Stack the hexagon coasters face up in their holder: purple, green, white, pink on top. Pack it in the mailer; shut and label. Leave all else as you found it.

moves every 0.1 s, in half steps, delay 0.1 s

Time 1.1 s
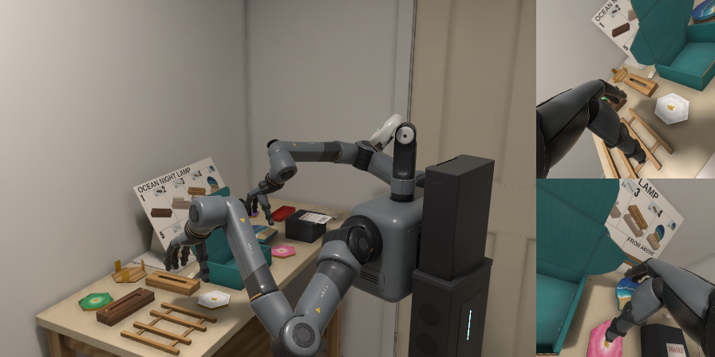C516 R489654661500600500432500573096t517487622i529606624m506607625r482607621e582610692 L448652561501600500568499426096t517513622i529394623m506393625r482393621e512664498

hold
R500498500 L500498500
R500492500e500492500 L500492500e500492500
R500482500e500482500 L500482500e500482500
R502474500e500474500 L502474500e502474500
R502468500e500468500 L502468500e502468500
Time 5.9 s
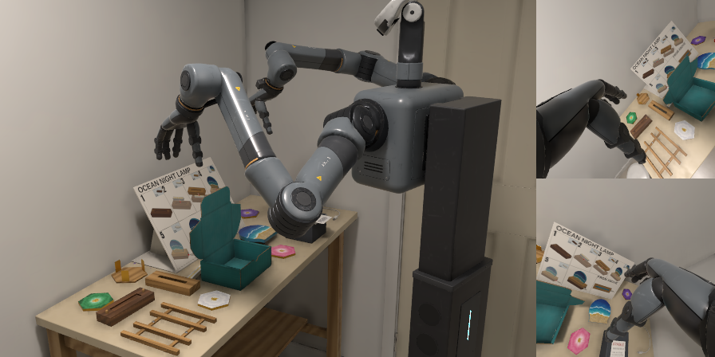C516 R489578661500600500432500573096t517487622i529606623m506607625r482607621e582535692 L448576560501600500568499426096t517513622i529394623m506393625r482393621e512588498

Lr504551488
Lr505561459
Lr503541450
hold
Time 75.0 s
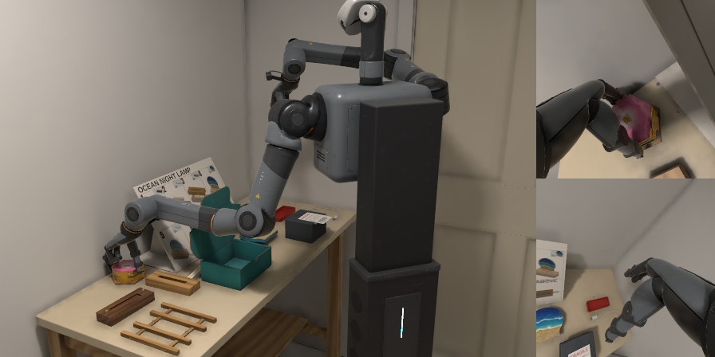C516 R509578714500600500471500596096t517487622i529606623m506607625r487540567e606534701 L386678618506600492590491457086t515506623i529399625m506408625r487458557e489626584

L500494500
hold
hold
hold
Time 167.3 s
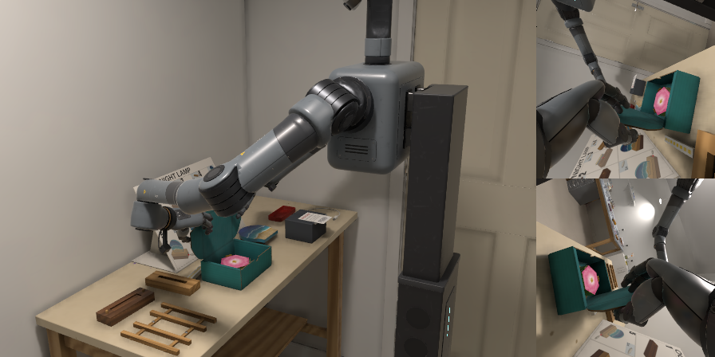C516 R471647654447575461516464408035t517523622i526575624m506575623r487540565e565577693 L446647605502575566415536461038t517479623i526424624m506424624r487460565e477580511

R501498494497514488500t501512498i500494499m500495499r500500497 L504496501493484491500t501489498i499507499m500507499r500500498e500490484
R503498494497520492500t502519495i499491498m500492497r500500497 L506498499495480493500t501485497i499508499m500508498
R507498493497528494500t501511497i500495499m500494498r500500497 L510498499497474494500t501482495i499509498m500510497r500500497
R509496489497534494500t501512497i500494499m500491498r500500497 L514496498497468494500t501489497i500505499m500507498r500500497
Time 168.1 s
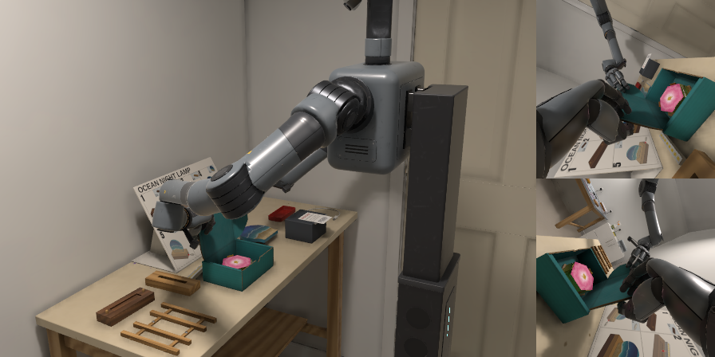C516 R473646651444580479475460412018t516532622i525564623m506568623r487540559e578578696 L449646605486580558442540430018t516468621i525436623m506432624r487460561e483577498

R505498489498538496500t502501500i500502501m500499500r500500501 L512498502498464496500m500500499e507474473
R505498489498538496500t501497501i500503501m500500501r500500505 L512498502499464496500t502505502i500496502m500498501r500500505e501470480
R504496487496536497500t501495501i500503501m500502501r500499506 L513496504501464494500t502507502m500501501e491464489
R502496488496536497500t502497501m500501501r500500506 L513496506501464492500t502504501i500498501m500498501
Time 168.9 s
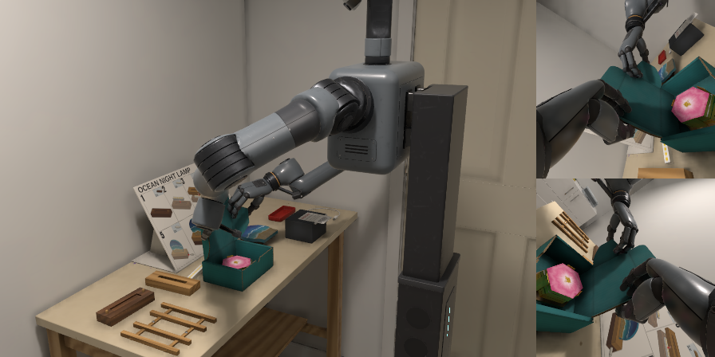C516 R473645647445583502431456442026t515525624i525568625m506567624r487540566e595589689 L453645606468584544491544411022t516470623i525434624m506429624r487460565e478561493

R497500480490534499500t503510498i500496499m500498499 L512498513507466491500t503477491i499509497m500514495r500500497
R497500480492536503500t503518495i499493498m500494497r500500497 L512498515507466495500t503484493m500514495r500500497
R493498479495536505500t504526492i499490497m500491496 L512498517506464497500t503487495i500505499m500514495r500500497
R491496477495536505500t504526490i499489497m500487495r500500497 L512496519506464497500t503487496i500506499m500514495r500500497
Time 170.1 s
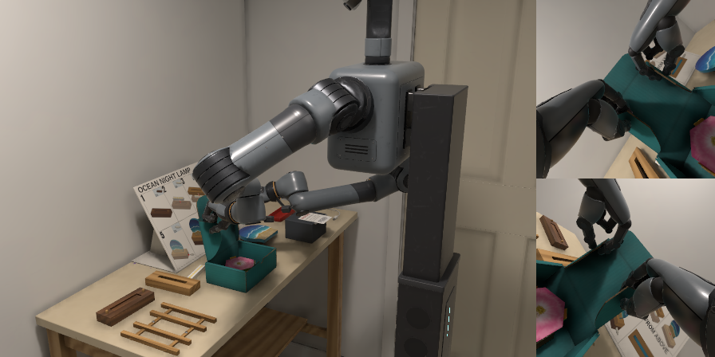C516 R471645641449583523414449492003t513538621i524556622m506561624r487541558e604614643 L457645612452583529542551425005t514462621i525442623m506437624r487458557e476571503

Rt505497501i500505501m500500499r500502499 Lt503501501i500497501r500500501
Rt504497501r500501501 Lt502500500i500498500m500499499r500501503
Rt502498501m500501500r500500502 Lt501500500i500498500m500499500r500501503
R498498496500496500500t501500500r500499501 L498498502500502500500i500499500r500500501
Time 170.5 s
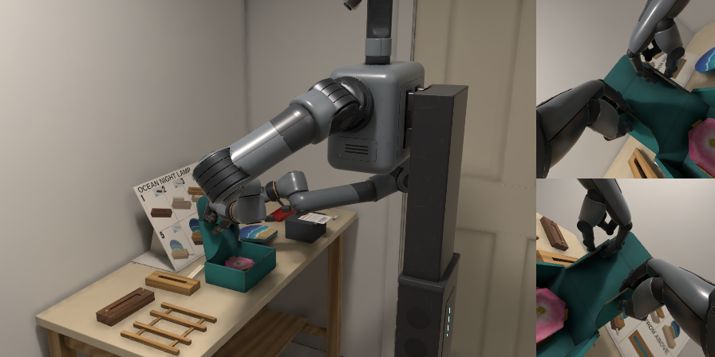C516 R471645640449583523414449492012t516533623i525561624m506561624r487542558e604614643 L457645612452583530542551425011t516465623i525438624m506436623r487458559e476571503

R502500502502486498500t500502499i500499500m500499500r500500499 L498500498498508500500t500499500i500501500m500500501r500499498
R505504509504476498500t500501499i500501500m500501500 L497500494498516500500t500501500i500499500m500499500
R508504513501470496500t500500499m500502500 L495502491496522501500t500502500i500498500m500498500
R510504517501466494500 L492504487494528501500t500501500i500499500m500499500
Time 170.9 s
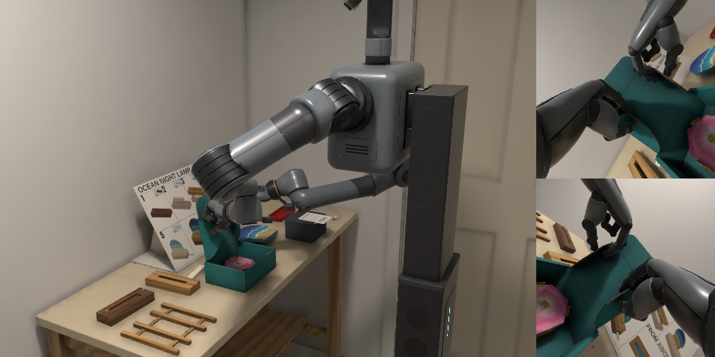C516 R472645641447583518415451481013t516532623i525562624m506562624r487542558e604612652 L457645611455583533536550421013t515466623i525438624m506435624r486457557e475569502

R510502519501464494500t500499500i500501500m500502500 L492504485494532499500t501501500i500499500m500499500
R508500519501462494500t500494500i501506500m500505500r500500501 L492502483494532499500t501505500i500496500m500496500
R507498521499456494500t501489501i501508501m500508501r500499505 L490500483496534499500t501510500i501494500m500494500r500502504
R507488523497458490500t501491501i500505501m500505501r500499505 L488498483496536497500t501508500i500496500m500497500r500501505
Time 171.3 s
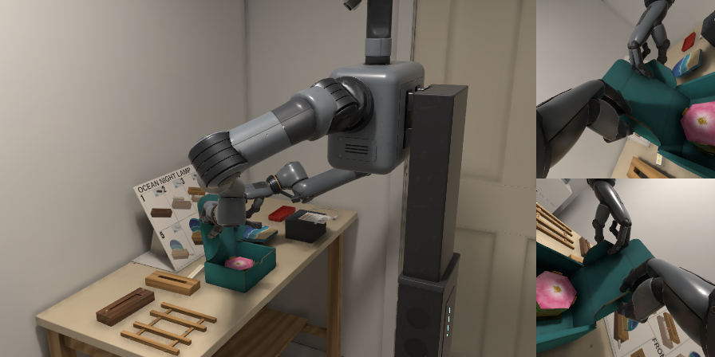C516 R474645644448585504422455457021t515528623i525566624m506566624r487542558e601600676 L456645608463585539516547413021t516471623i525434624m506432624r486458557e475561498

R511470523494476483500t501491501i501506501m500506501r500499505 L488498485496536497500t502510500i500495501m500494501r500502506
R514450518489496475500t500497500r500499504 L490492485495530495500t501505500i500495501m500494501r500501505
R520432514486512470500t500498500i500505500m500504500r500499504 L496478482493518489500m500492500
R526426515488522467500 L498462484488504485500t500501500i500496500m500494500r500500502
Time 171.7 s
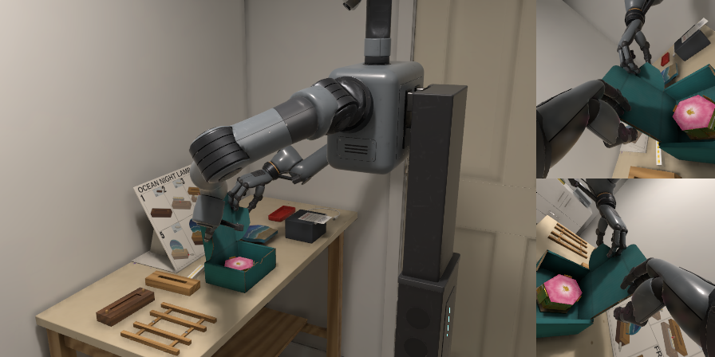C516 R477637648460592492422462450037t516519623i526573625m506574625r487540565e591577697 L454644605477587543496543410037t517480623i526428625m506425625r487460565e476558495

R527428521488526471500e496402533 L503454490488494481500r500500502
R525430525489530475500i500499500e505414522 L503450490485486480500m500500501
R508424519492536483500i500499500e503442512 L504450481485482478500m500501500
R487412508498544488500t500501500m500499500 L500450470485480478500t500502500i500499500
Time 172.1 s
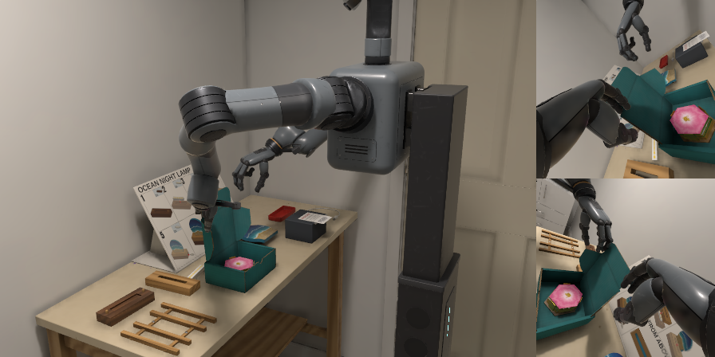C516 R483621652478597491407476472039t516519623i526574625m506575625r487540567e591556705 L454634602487593534507535406041t517481623i526425625m506422625r487460567e471539499

R460412487503548492500 L491456461487482475500
R435422466503548494500 L476464457490486471500i500499500
R421448449503548494500e370536478 L461482463494492467500t500503500i500497500m500499500
R413476436503550494500m500499500e347546457 L448502474497498464500t500501500i500499500m500501500e500522488
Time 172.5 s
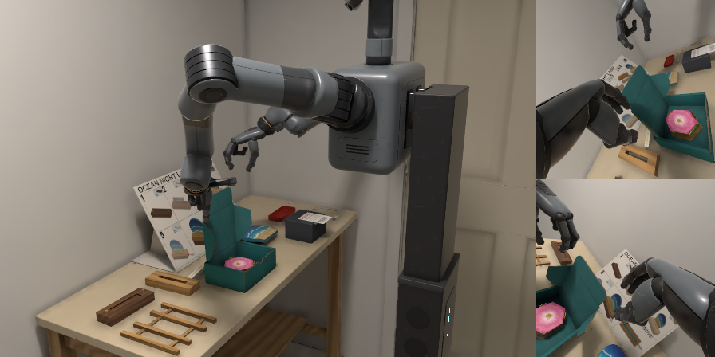C516 R474604649482598498402482507038t516519623i526574625m506574625r487540567e581555705 L452625594503597526524524406043t517483623i526424625m506422625r487460567e472520502

R425512431503550494500t501502500i500499500m500498500e355554438 L450522488499502464500t500504500i500496500m500497500e487552496
R449544432503550494500t501507499i500497499m500496499r500500498e380558424 L458536501501502464500t500501500i500499500m500499500e477568513
R475554447504536498500t500501500i500499500m500500499r500501500e421548435 L467540512504502465500t500505500i500495500m500495500e475572523
R492544467504518499500m500501500r500500501 L475542511502502469500t500501500i500499500m500499500e475572529
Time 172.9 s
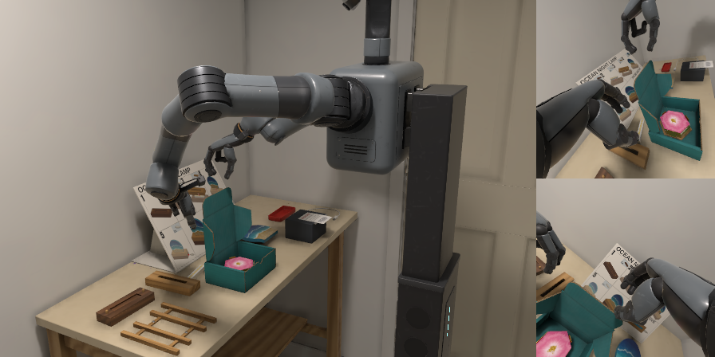C516 R460609635488599505410487542032t517523623i526572624m506571624r487540566e552565693 L443630592530592526529518406048t517485623i526421625m506421625r487460567e470529502

R502528486r500500501e486514484 L483536506501500478500t500503500i500497500m500497500e486560520
Re499510494 L486528500502500486500t500502500e495550509
Rt500499500 L490518497501500494500e500534502
L496508497e502512498
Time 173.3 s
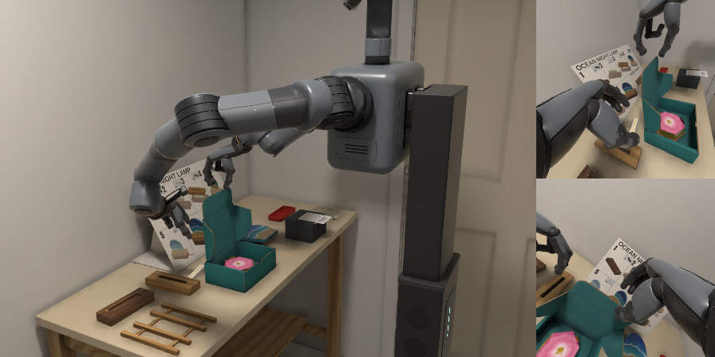C516 R460614633488599507412487546035t517521623i526573625m506573625r487540567e547569688 L439638593544586527530514406054t517489623i527418625m506417625r487460567e467543506

hold
hold
hold
R502502500
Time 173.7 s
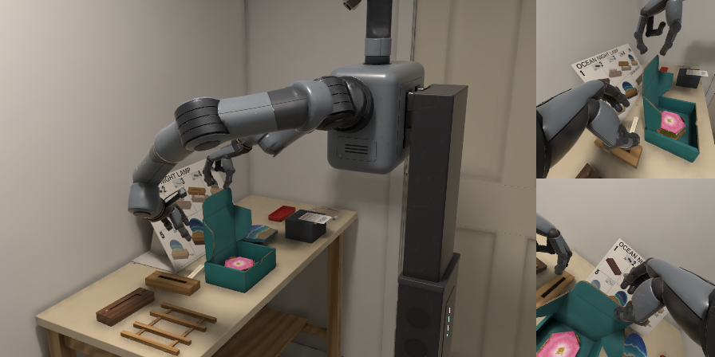C516 R460614632488599507412486545036t517521623i526573625m506573625r487540567e547570688 L439638593544586527531514406055t517489623i527418625m506417625r487460567e467545506

R505512495500502500500t500502500i500499500m500499500
R511522491500504500500t500506499i500497499m500497499r500500498
R511526493t500504500i500496500m500496500r500500501
R507524495i500499500m500499500r500500501
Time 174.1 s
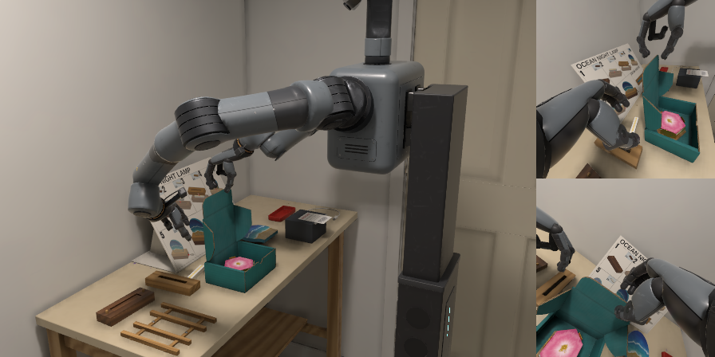C516 R461617631488599507413487547030t517524623i526571624m506571624r487540566e547571687 L439638593544586527531514406055t517489623i527418625m506417625r487460567e467545506

R504522498t500499501m500499501r500500501
R502522500t500503500i500496500m500496500
R500522500t500504500m500495500
R500520500t500505500m500495500
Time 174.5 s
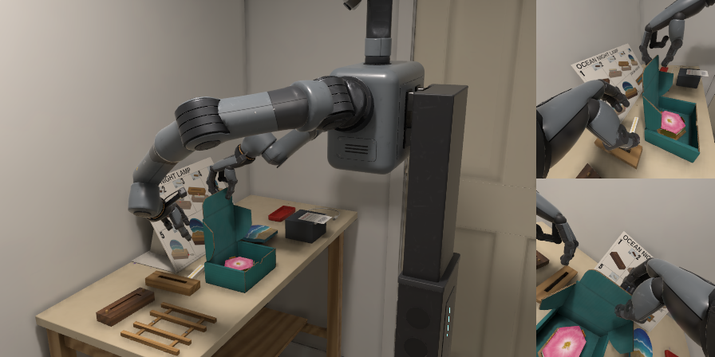C516 R462622631489599507413487547025t517526623i525568624m506568625r487540567e548574686 L439638593544586527531514406055t517489623i527418625m506417625r487460567e467545506

R500512500t500504500i500496500m500497500
Rt500503499i500498500m500498499r500500499 L500500500
Rt500501500m500499500r500500499
Rt500501500m500499500
Rt500505499i500498499m500497499r500500499
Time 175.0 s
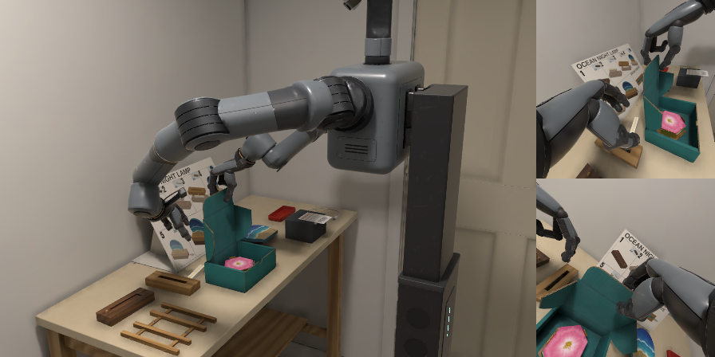C516 R462624631488599507413486547016t517531623i525564624m506563624r487540566e548575686 L439638593544586527531514406055t517489623i527418625m506417625r487460567e467545506

Rt500503500i500496500m500496500r500500501
Rt500503501m500496501r500500501
Rt500502501i500497501m500496501
Rt500503500i500496500m500495500
